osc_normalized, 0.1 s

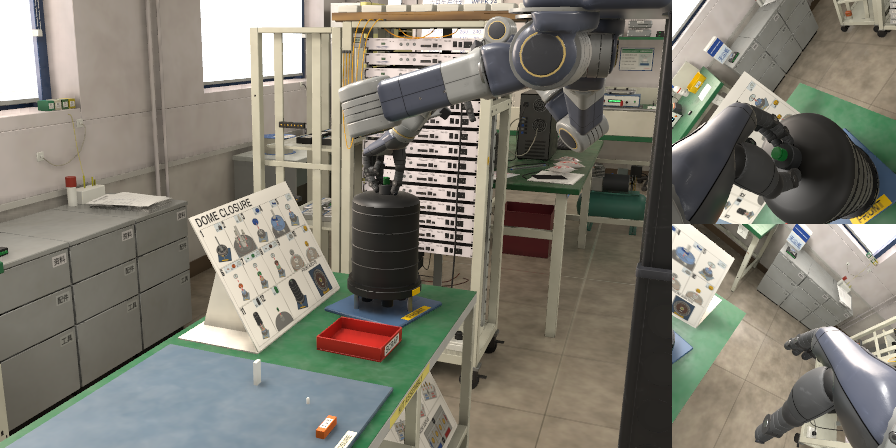R 429 -429 423, 0 0 -100, 100 0 0, 96, tips 15 -12 123, 21 106 124, 4 106 125, -13 107 122, -28 104 102. L 479 -141 289, 0 0 -100, -93 37 0, 29, tips 15 -24 125, 24 -68 126, 7 -69 126, -10 -40 66, -22 -39 60. Base. Camera -111 1341 611, 42 -87 -25, -90 -44 0

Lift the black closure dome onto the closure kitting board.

[0.000, 0.000, 0.000, 0.000, 0.000, 0.000, -1.00, 0.000, 0.000, 0.000, 0.000, 0.000, 0.000, 0.000, 0.000, 0.000, 0.000, 0.000, 0.000, 0.000, 0.000, 0.000, 0.000, 0.000, 0.000, 0.000, 0.000, 0.000, 0.73, 0.000, -0.012, -0.003, 0.001, -0.009, -0.002, -0.003, -0.011, -0.002, 0.000, 0.000, 0.000, 0.000, 0.000, 0.000, 0.000, 0.000, 0.000]
